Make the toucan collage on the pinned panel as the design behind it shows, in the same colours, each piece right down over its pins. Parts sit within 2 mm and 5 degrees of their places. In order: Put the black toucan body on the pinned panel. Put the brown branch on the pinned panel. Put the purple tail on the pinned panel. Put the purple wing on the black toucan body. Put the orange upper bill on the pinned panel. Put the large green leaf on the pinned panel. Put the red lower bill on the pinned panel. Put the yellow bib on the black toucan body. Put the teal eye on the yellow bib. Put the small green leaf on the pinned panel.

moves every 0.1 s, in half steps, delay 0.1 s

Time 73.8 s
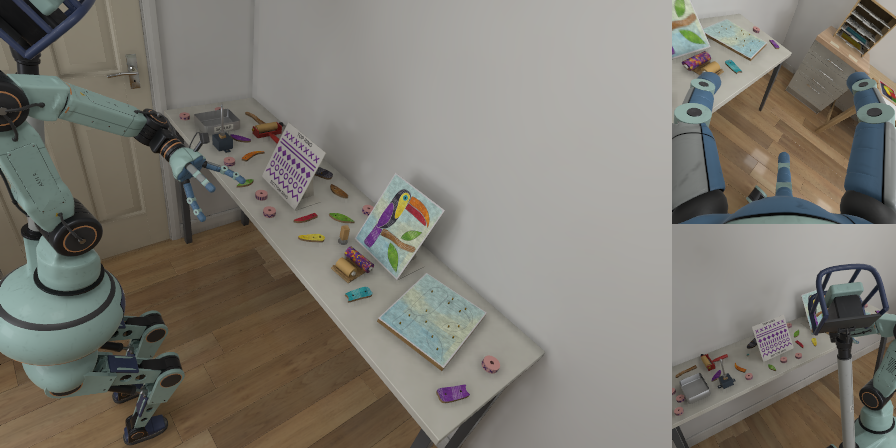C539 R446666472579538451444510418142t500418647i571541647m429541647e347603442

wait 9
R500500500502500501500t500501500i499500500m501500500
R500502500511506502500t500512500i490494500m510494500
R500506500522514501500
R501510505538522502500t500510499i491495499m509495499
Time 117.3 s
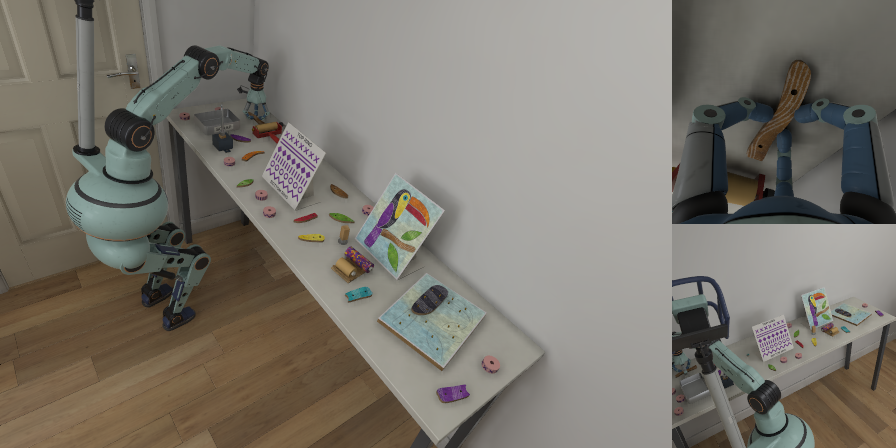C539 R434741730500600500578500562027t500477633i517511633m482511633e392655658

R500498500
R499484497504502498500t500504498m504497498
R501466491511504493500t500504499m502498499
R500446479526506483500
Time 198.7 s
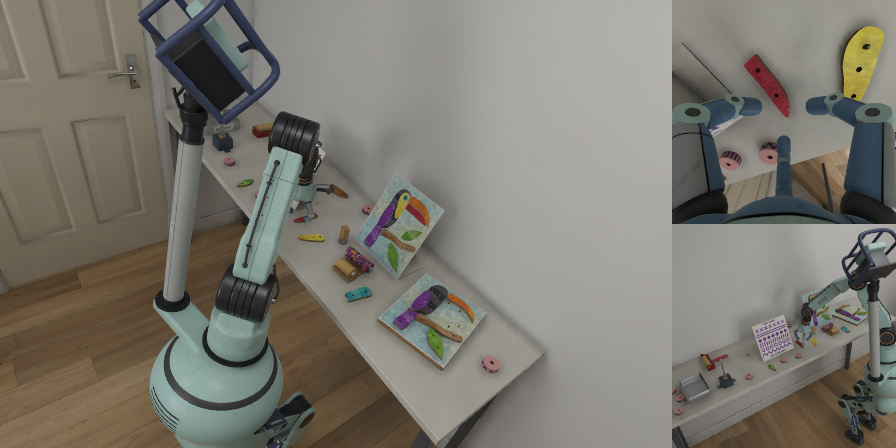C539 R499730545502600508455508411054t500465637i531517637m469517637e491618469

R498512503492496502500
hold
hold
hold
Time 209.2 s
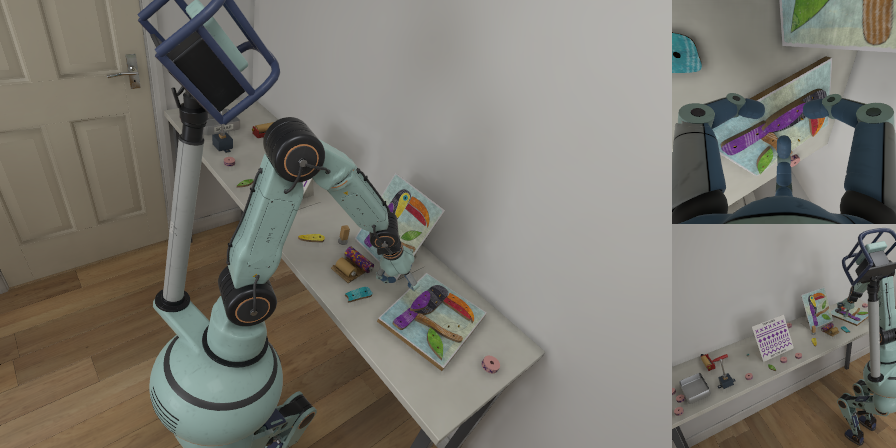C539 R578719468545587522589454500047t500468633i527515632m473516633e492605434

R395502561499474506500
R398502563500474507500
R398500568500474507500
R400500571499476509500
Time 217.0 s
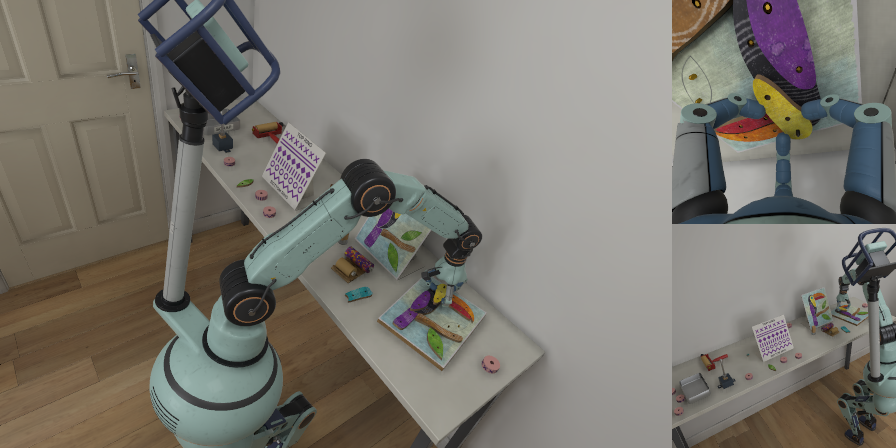C539 R614731467509600502509497600041t500469633i526514632m477512632e534629445

R500508500
R500506500
R498508499
R498506499
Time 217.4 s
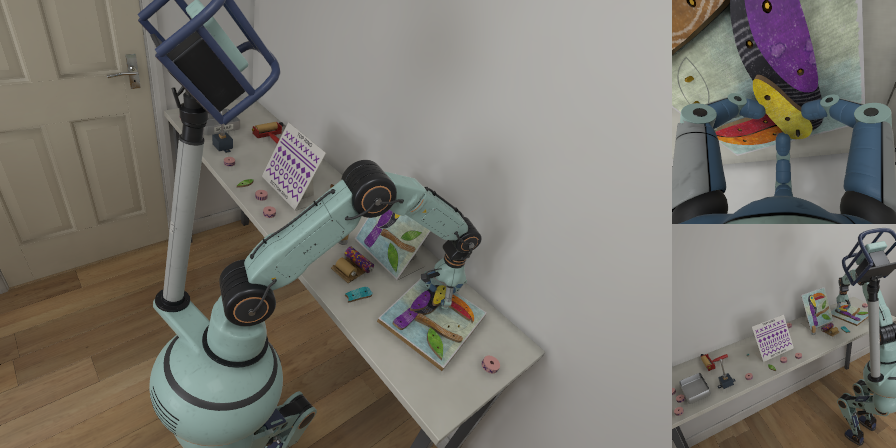C539 R614733467509600502509497600041t500469633i526514632m477512632e535630445

R500504500
hold
hold
R500500500t500501500i495498498m502502500
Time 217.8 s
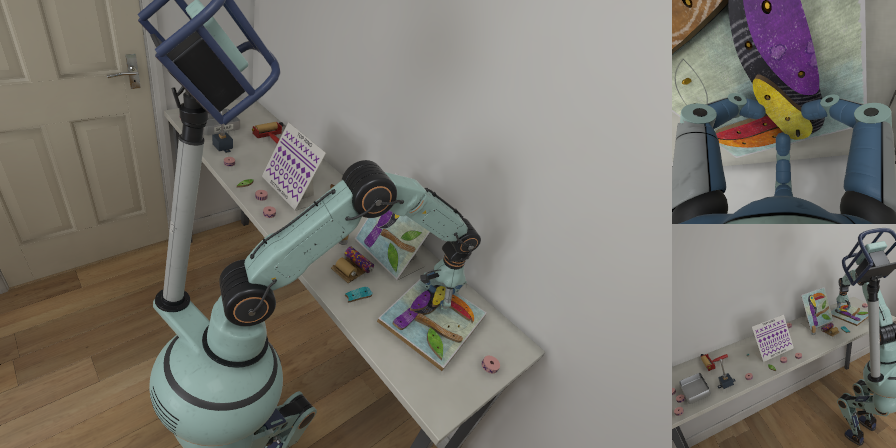C539 R614734467509600502509497600042t500469633i526514632m477512632e535630445

R500498500t500501500i498499499m501500500
Rt500499500i501500500m499501500
R500496500t500497500i503501502m497502500
R500494500t500495502i504502505m495503501
R500492500i503502504m496502501
R498484499501500498500t500498501i501501501m496503503
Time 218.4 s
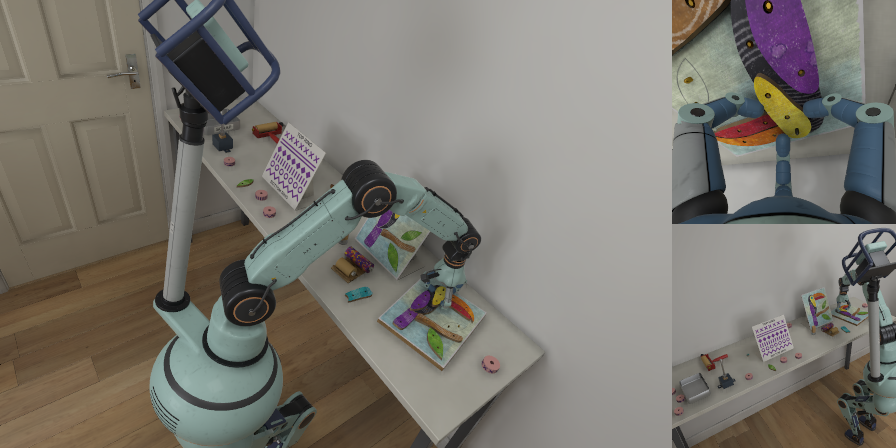C539 R614733467509600502509497600048t500466634i529516634m474513632e535630445

R492472502502500492500t500501500
R471462506509498477500
R445458512515496462500m499501501
R424460516518494453500
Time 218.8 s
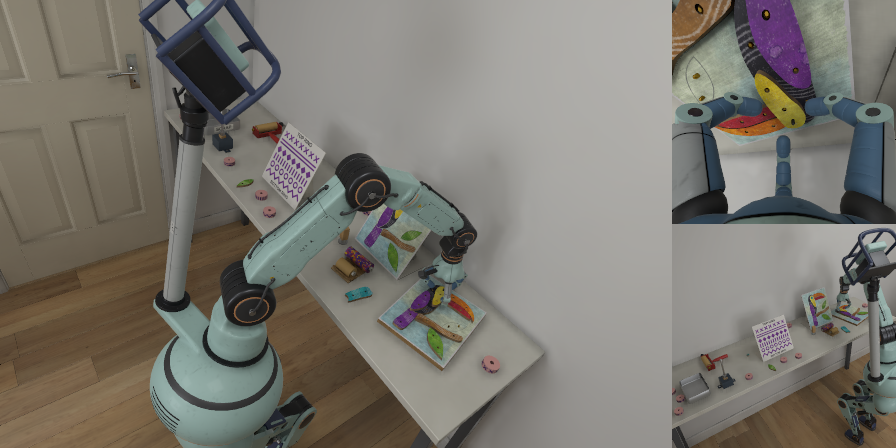C539 R612727468517598505508493599052t500466635i530517635m471516635e528623444

R408466518518492453500
R403470520513490470500
R400472520507490488500
R401472523504488500500
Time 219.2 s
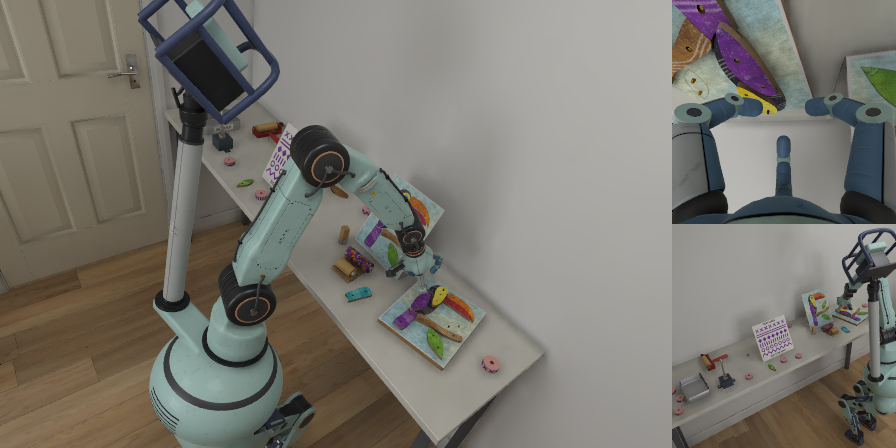C539 R594719472545587519498480598052t500466635i530517635m470517635e502609438

R402474524501488505500
R402474524500488507500
R400474525500488507500
R402474524503488506500
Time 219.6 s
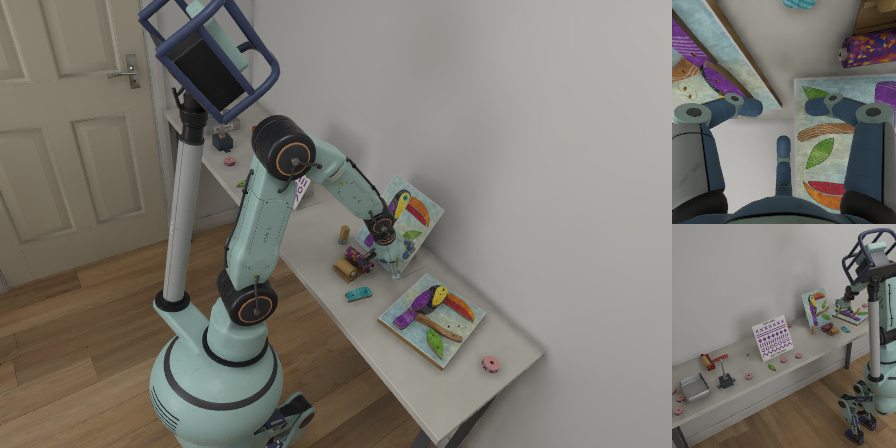C539 R572713477543587524490478597052t500466635i530517635m470517635e485603431

R408476523503488506500
R423480520502492508500
R440486516502494508500
R461490512
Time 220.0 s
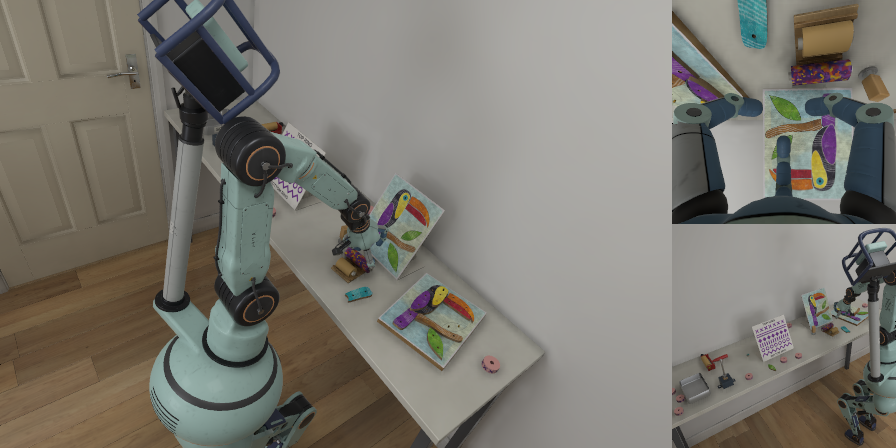C539 R552708481538588529484475596052t500466635i530517635m470517635e472602421

R475494506501498503500
R488498505501498503500
hold
hold
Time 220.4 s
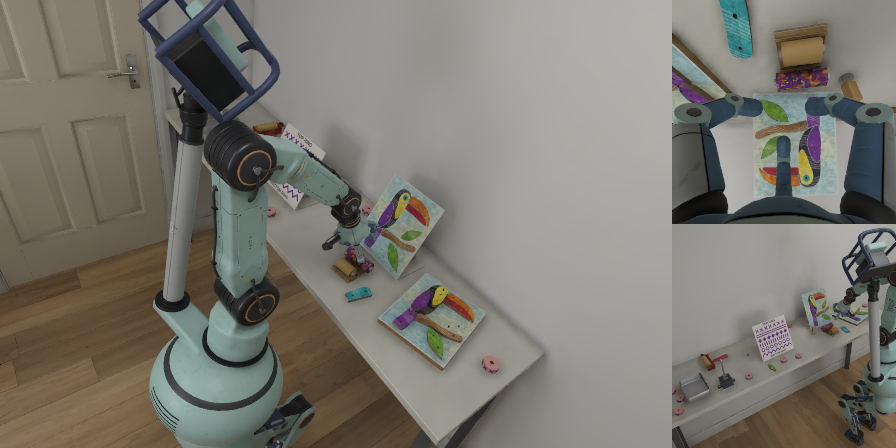C539 R546706483535588531482474595052t500466635i530517635m470517635e469602417

hold
hold
B500502500
B501505500
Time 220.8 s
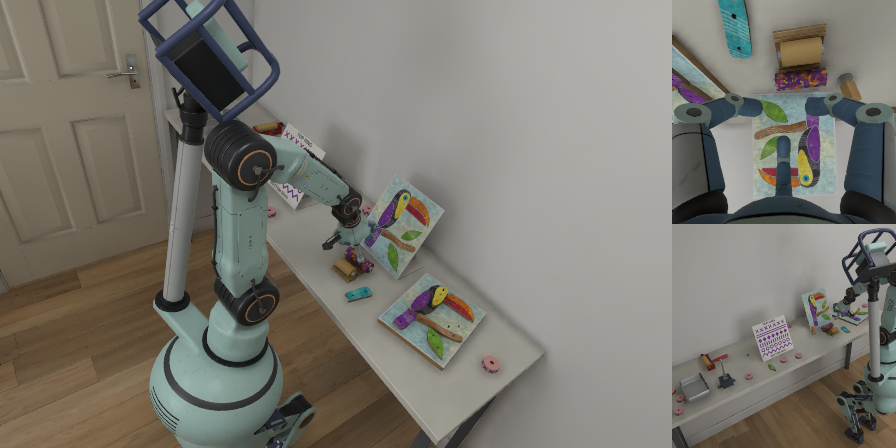C539 R546706483535589531482474595052t500466635i530517635m470517635e469602418

B501507500
B502510500
B502514500
B503517500
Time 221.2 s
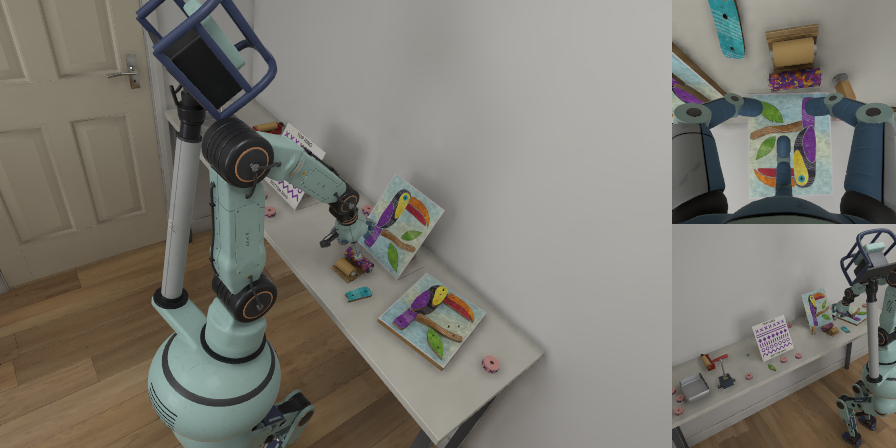C539 R543706486535589531482474595052t500466635i530517635m470517635e467602420

B503519500
R500500500 B504521499
B504524499
B504527500
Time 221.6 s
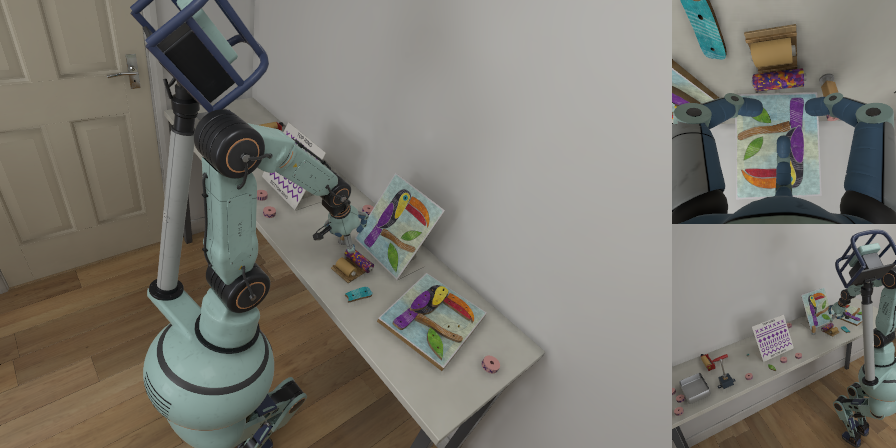C539 R538706493535589531482474595052t500466635i530517635m470517635e462602427

B504529500
B505531500
B506532500
B506534500
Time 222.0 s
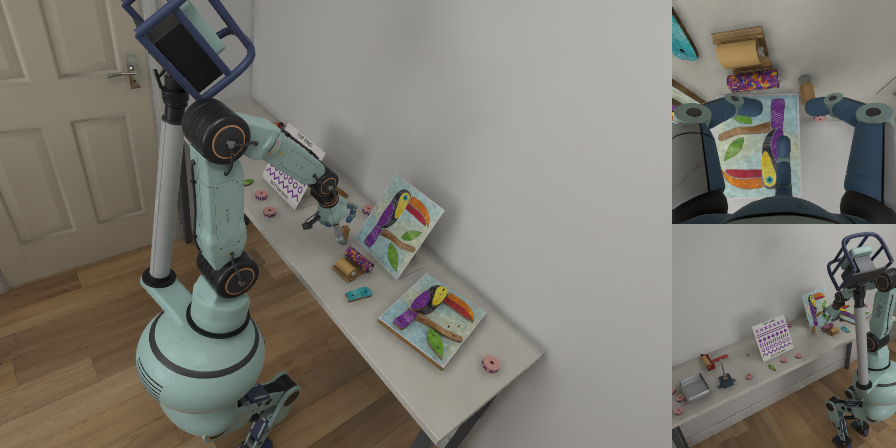C539 R530706503535589531482474595052t500466635i530517635m470517635e454602437

B506535499
B506537499
B506538499
B506538500
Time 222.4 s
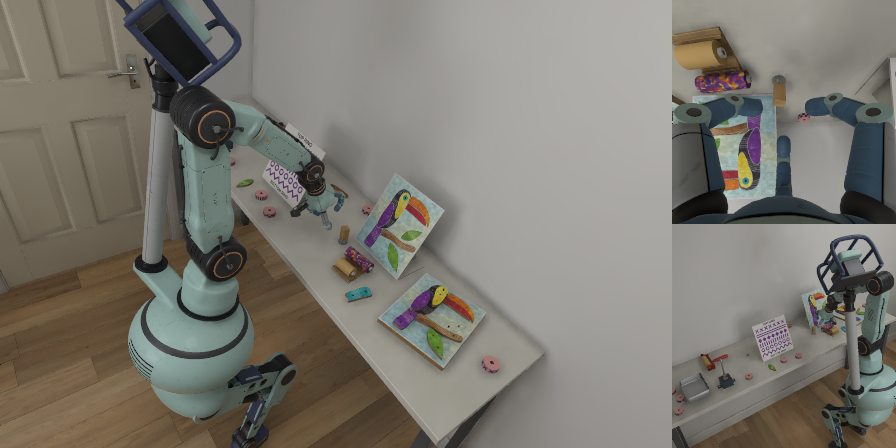C539 R520706516535589531483474595052t500466635i530517635m470517635e445602449

B506539500
B506539500
B507540499
B507539499
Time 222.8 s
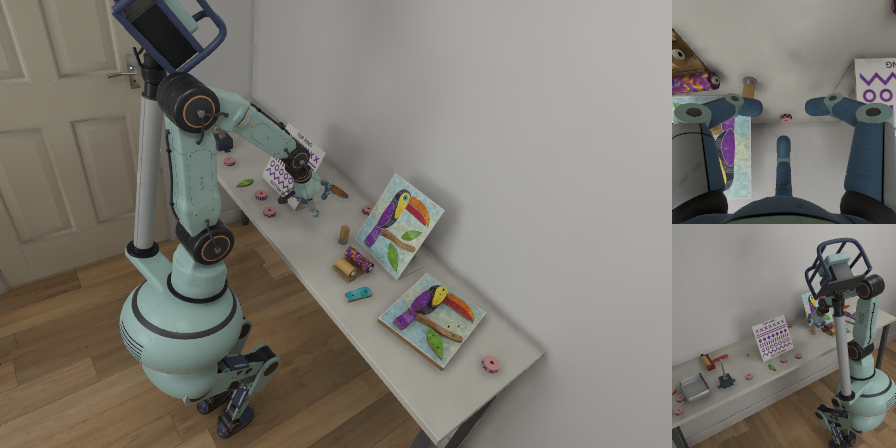C539 R510706529535589531483474595052t500466635i530517635m470517635e434602463

B506538500
B506537500
B506537500
B506536499
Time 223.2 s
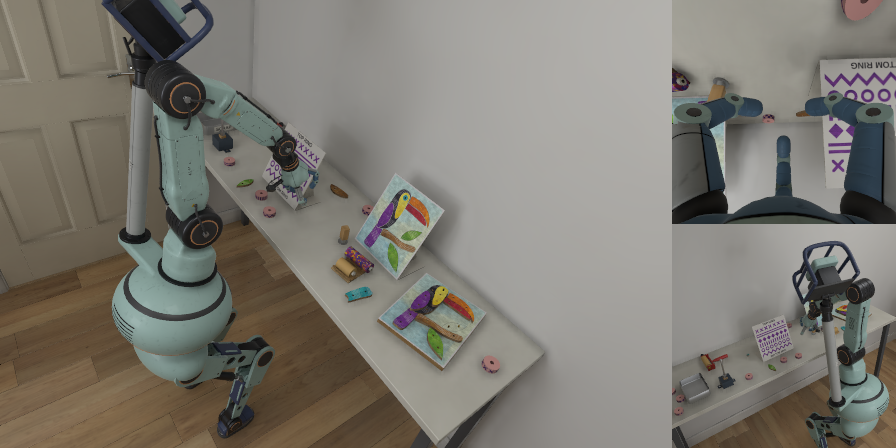C539 R499706543535589531483474595052t500466635i530517635m470517635e424602476

B505535499
B505532500
B505530500
B505528500
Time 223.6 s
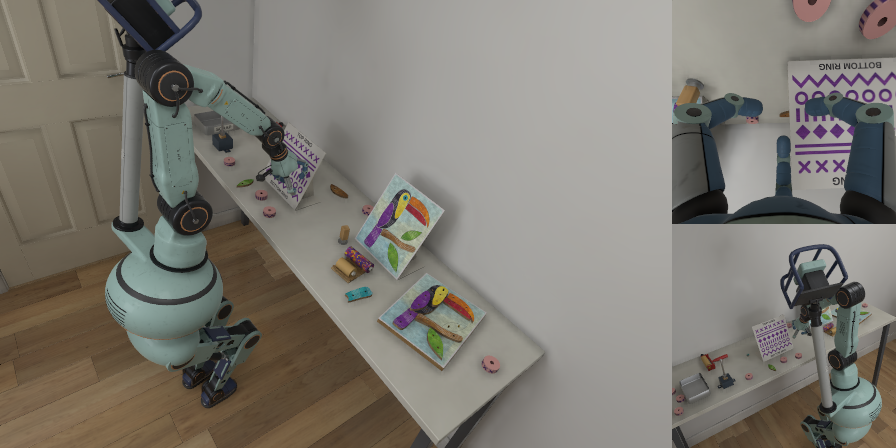C539 R490706555535589531483474595052t500466635i530517635m470517635e414602489

B504526500
B504524500
B504522499
B503519499
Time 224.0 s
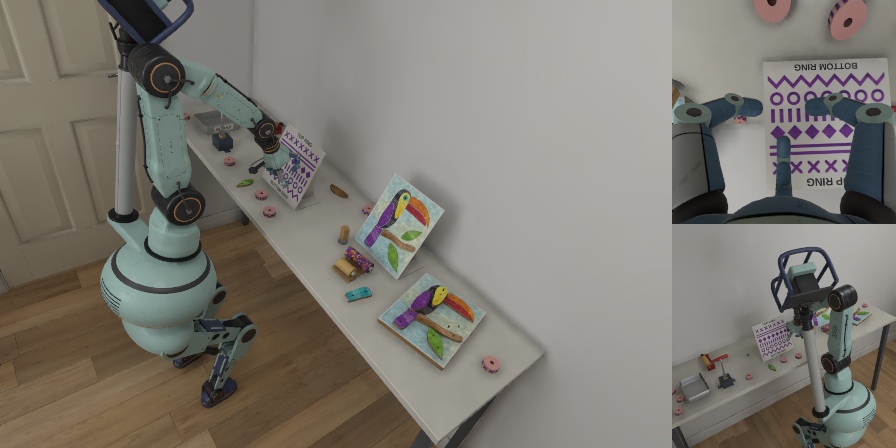C539 R483706564535589531483474595052t500466635i530517635m470517635e407602498

B502516500
B502513500
B502510500
B501507500
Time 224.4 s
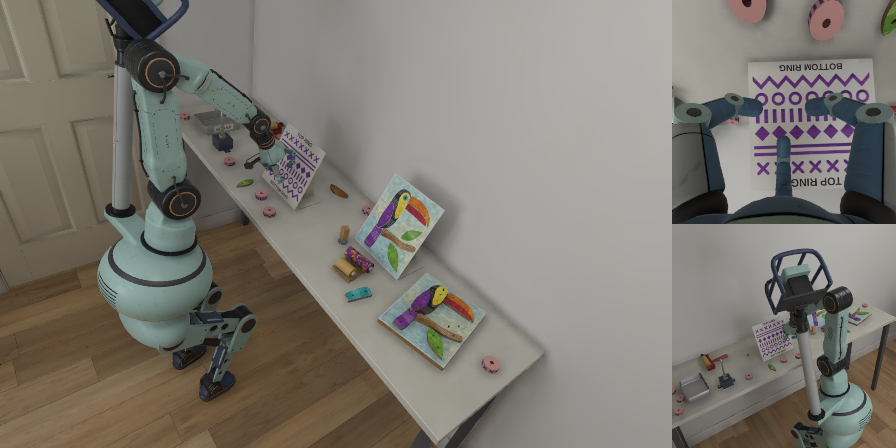C539 R479706569535589531483474595052t500466635i530517635m470517635e402602504

B501504500
hold
hold
hold
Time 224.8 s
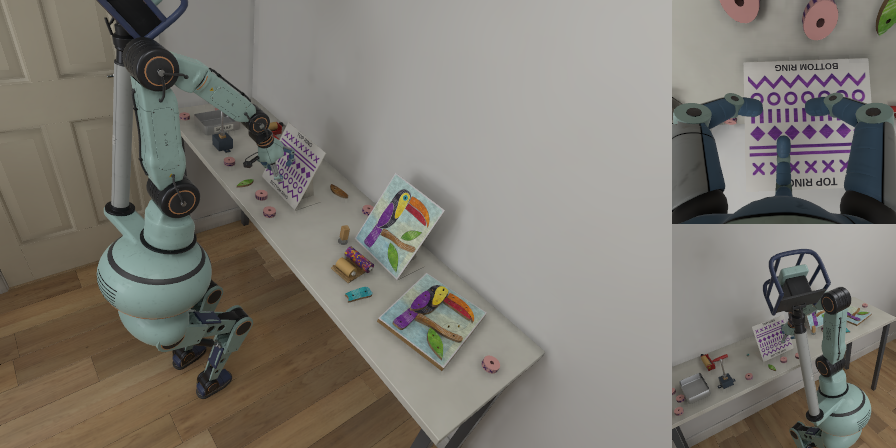C539 R479706570535589531483474595052t500466635i530517635m470517635e401602505

hold
R492502514502498501500t500501499i497499497m503499497
R484506532503498502500t500512497i490495497m510495497
R473512554503496502500t500512498i490495498m510495498
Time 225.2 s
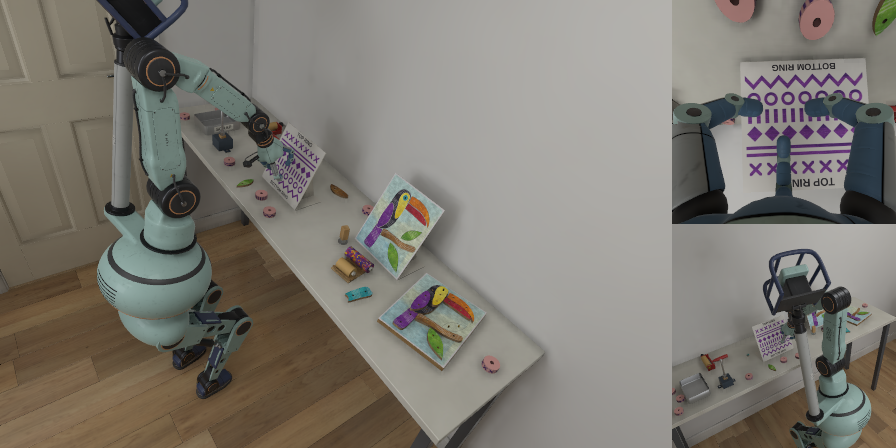C539 R477707572534588532483473595049t500467634i528516634m472516634e402602505

R463516575505492503500i495497499m505497499
R454520591505490503500i496497500m504497500
R451520596506488501500t500504499i498499499m502499499
R449522602506486501500t500505498i496498498m504498498
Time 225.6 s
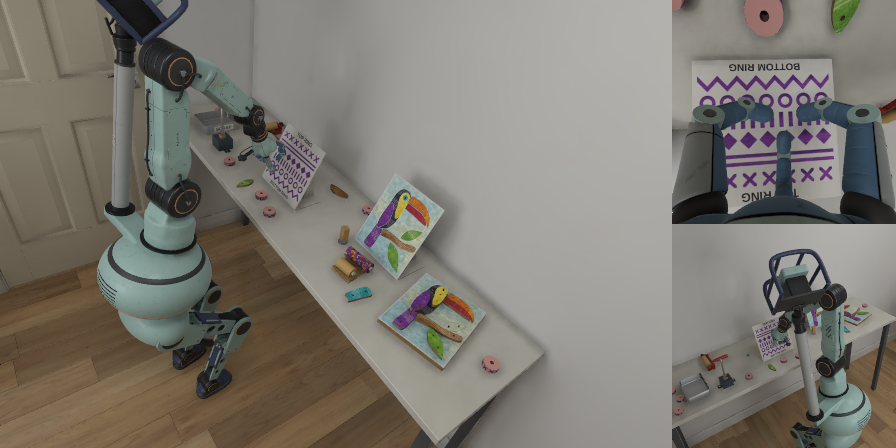C539 R469710589531588536478470593029t500478633i520511633m480511633e410602509

R448524604504486500500t500499499i498499499m501499499
R451524603502488501500t500500499i496498498m504498498
R454524605499488502500t500499501i500500501m500500501
R466524605484490507500t500502500i498499499m503499499
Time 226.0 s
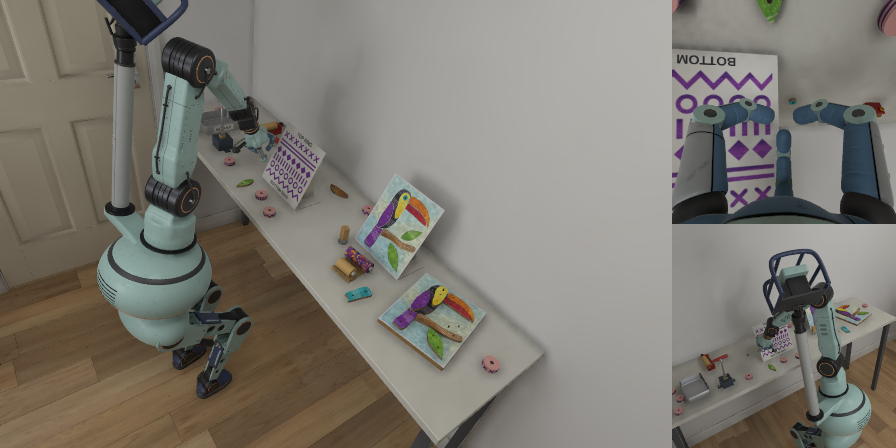C539 R458715612527588540470469590023t500480631i516510631m483510631e419604521

R477522602469492514500t500499502i502501502m499501502
R494520594455494518500t500499501
R511520583448496521500
R532520560458498517500
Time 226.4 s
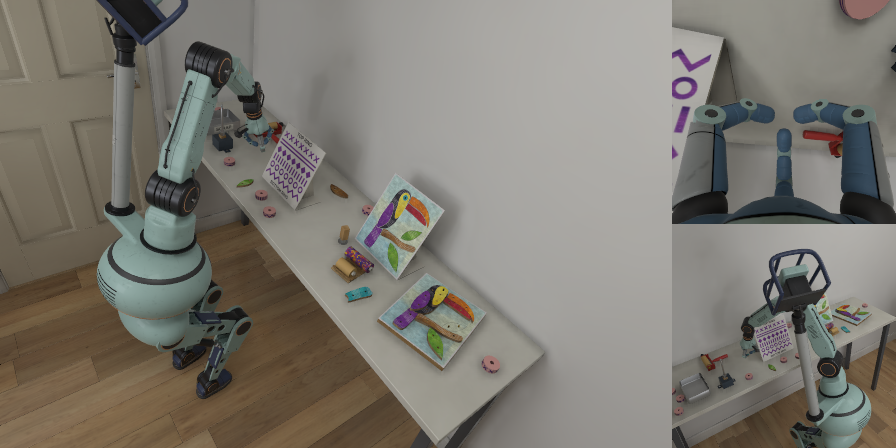C539 R454720632516598515467491594025t500480633i518510633m483510632e425613546

R550520541470498512500
R558522520483500506500
R557526506494500503500
R550528494
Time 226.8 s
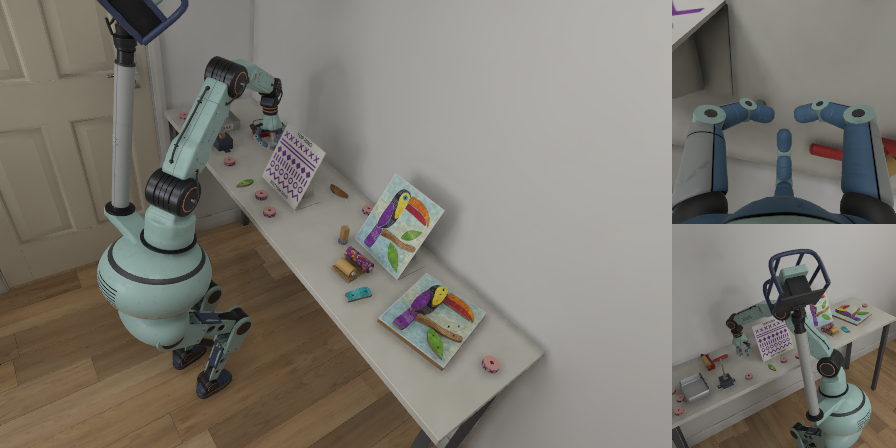C539 R464725639508600495466508594025t500480633i518510633m483510633e433628566

R544530489
R532530489
R524526491
R514518492
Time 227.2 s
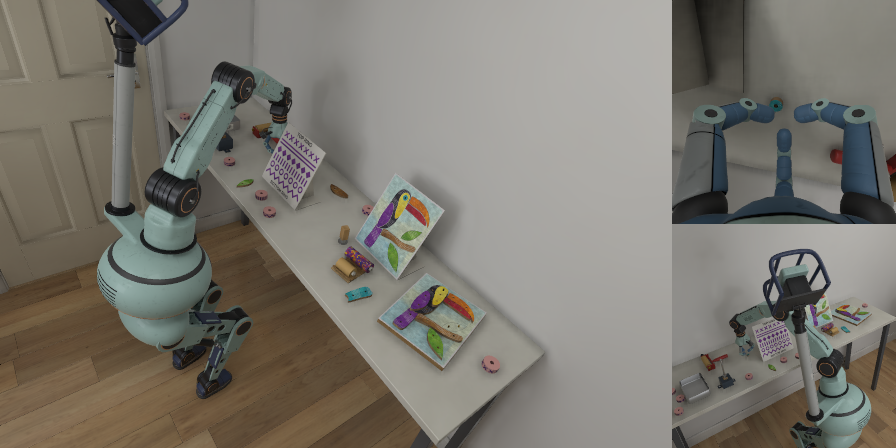C539 R472732637507600495466507594025t500480633i518510633m483510633e438632568

R506512497
hold
hold
hold
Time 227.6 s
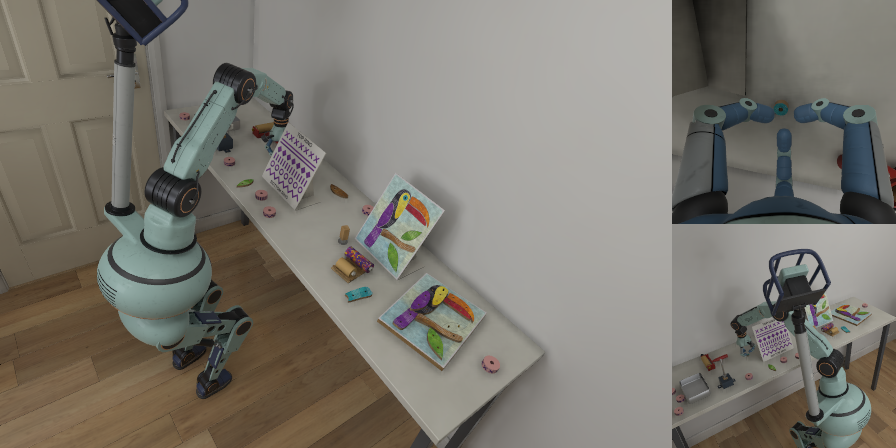C539 R474734637508600495466507594025t500480633i518510633m483510633e439633568

R501500498
R501504498
R501508498
R501510498
R501510498
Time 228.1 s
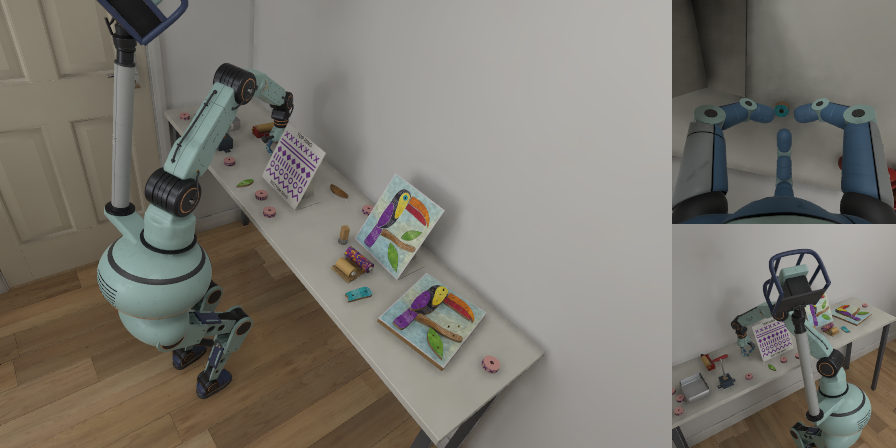C539 R474735637508600495466507594025t500480633i518510633m483510633e439633568

R498510499500498500500
R498510499
R501508498
R501506498
